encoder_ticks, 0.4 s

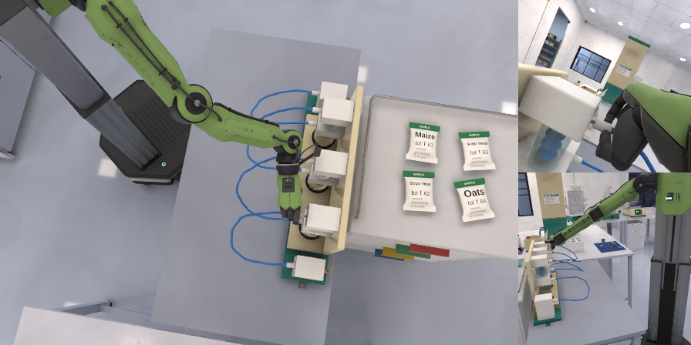R joints -9 60 41 -74 125, 107 -830 285, -27 -50 -82, -63 -55 55, 2, tips 16 35 105, 18 58 108, 7 46 62, -11 43 56. Torso joints 914. Base. Camera -70 -879 1533, 15 17 -97, 74 -67 -1
1943,2733,2518,1206,3471,2,16,35,105,18,58,108,7,46,62,-11,43,56,914,0,0,2048

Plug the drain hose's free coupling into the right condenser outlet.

2015,2727,2455,1225,3468,0,21,56,92,24,36,91,7,46,62,-11,43,56,914,0,0,2048
